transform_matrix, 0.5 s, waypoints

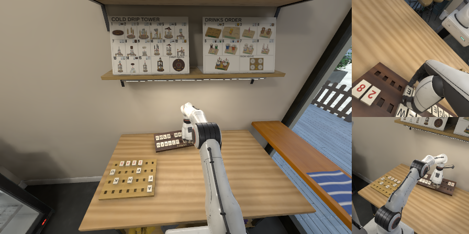R 758 -12 69, 40 6 -91, -90 -15 -41, 18, tips 21 39 176, 22 93 178, 10 64 89, -14 60 80, -31 59 72. Base. Camera 31 150 805, 82 -6 -57, -7 -100 0
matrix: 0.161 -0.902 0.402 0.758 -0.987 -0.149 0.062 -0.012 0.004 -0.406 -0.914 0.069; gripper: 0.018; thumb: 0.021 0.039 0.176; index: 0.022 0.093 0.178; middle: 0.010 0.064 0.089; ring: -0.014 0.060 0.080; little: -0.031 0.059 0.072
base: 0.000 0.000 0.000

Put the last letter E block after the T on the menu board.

matrix: 0.162 -0.901 0.403 0.758 -0.987 -0.149 0.063 -0.012 0.004 -0.408 -0.913 0.067; gripper: 0.004; thumb: 0.021 0.040 0.176; index: 0.022 0.092 0.177; ring: -0.014 0.060 0.079; little: -0.030 0.059 0.072
